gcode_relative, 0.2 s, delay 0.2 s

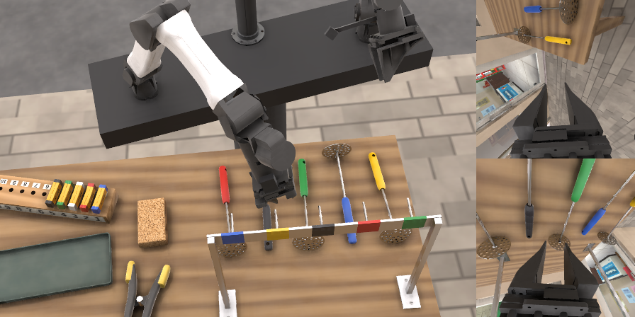R 487 -67 103, 43 21 -88, 9 96 27, 33. L 307 223 185, 67 8 -74, -75 5 -67, 32. Camera 1116 -246 1228, -55 8 -83, 26 96 -8

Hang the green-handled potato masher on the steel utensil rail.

T1 G91 G1 X12.9 Y7.8 Z-4.3 A0.2 B-0.6 C-2.4 S32.5
T2 G91 G1 X6.6 Y-13.8 Z3.8 A5.3 B-3.1 C-4.3 S32.1
